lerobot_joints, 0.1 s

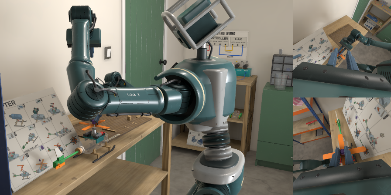R joints 50 9 -42 99 -113 85 -24, 449 89 1016, 4 71 -70, 100 -5 0, 15. L joints 100 65 -50 110 -62 82 -1, 404 195 1300, 39 -67 -63, -86 -52 2, 27. Torso joints 410. Base. Camera -267 1161 1423, 39 -89 -24, -91 -41 2
{"right_j1.pos": 49.7, "right_j2.pos": 8.9, "right_j3.pos": -42.4, "right_j4.pos": 98.9, "right_j5.pos": -112.7, "right_j6.pos": 84.8, "right_j7.pos": -23.8, "right_grip.pos": 13, "left_j1.pos": 99.5, "left_j2.pos": 65.4, "left_j3.pos": -50.2, "left_j4.pos": 110.3, "left_j5.pos": -61.6, "left_j6.pos": 81.5, "left_j7.pos": -1.0, "left_grip.pos": 25, "t1.pos": 409.5, "forward.pos": 0.0, "left.pos": 0.0, "turn_left.pos": 0.0}

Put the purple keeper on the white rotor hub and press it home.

{"right_j1.pos": 49.2, "right_j2.pos": 9.0, "right_j3.pos": -42.7, "right_j4.pos": 98.8, "right_j5.pos": -112.9, "right_j6.pos": 84.3, "right_j7.pos": -24.2, "right_grip.pos": 0, "left_j1.pos": 99.5, "left_j2.pos": 65.4, "left_j3.pos": -50.2, "left_j4.pos": 110.3, "left_j5.pos": -61.6, "left_j6.pos": 81.5, "left_j7.pos": -1.0, "left_grip.pos": 25, "t1.pos": 409.5, "forward.pos": 0.0, "left.pos": -0.1, "turn_left.pos": 0.0}
